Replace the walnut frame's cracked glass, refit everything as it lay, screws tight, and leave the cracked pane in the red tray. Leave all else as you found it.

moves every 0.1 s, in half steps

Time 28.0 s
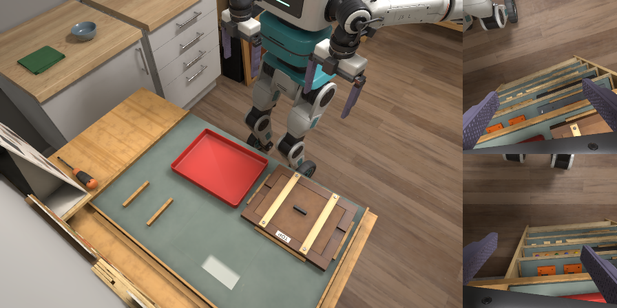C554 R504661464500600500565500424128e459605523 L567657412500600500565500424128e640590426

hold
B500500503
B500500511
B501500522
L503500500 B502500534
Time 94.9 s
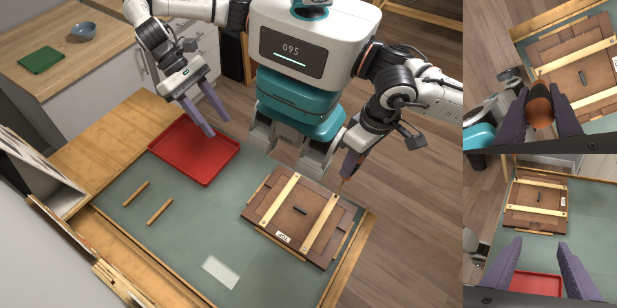C554 R490644377554574461441500419054e428610472 L571656352500600500430500429031e642612346

L498506499500382500500
L498506499500384500500
L500506497500382500500
L500506497500382500500e505494503
L500506497502382501500
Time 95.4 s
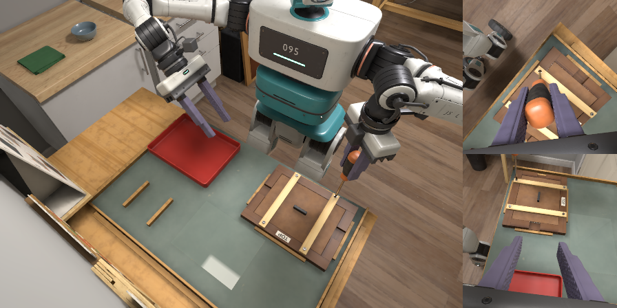C554 R490644377554574461441500419054e428610472 L570656351500600500533500405031e642611346

L501506498502382501500
L501506498501382498500e505492503
L501506498501382498500
L501506498500382500500
L503506500500382500500
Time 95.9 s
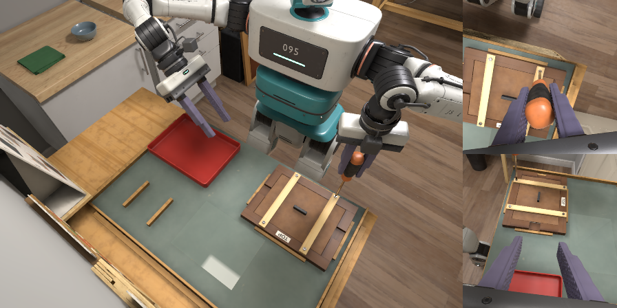C554 R490644377554574461441500419054e428610472 L571656351500600500599500488031e643609347

L503506500502382501500
L503506500502388501500e505496506
L502506501500414500500
L500506500500444500500
L500506500502472501500
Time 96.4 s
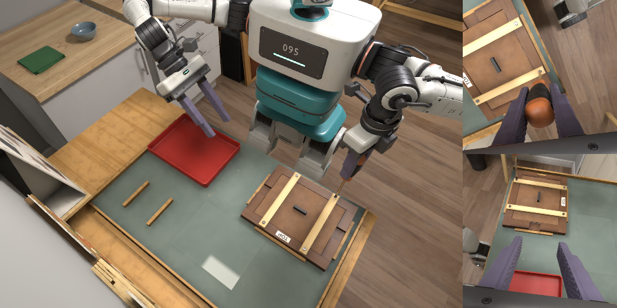C554 R490644377554574461441500419054e428610472 L571656351500600500579500561031e644608348

hold
hold
hold
L500498500
L500490500500504500500
L498488499500532500500
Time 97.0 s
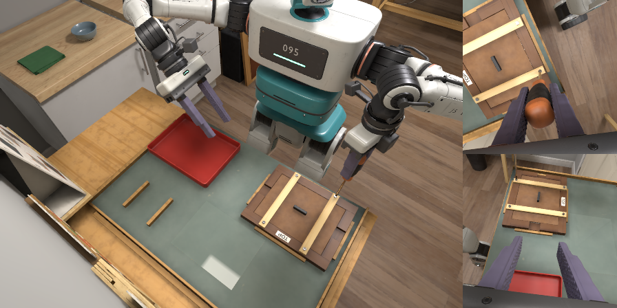C554 R490644377554574461441500419054e428610472 L571655351500600500581500558031e644608348

L497494500500566500500
L499498502500588500500
L498498499500600500500e497500498
L497500500500604500500
L499500502500606500500
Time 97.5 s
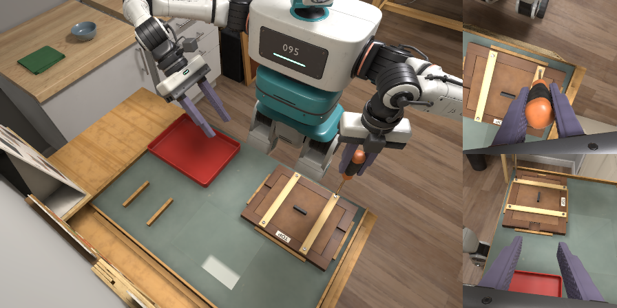C554 R490644377554574461441500419054e428610472 L570655351500600500596500473031e643609347

L499500502500606500500
L499500502500606500500e497500498
L499500502498606499500
L499500502498606499500
L502500501500606500500
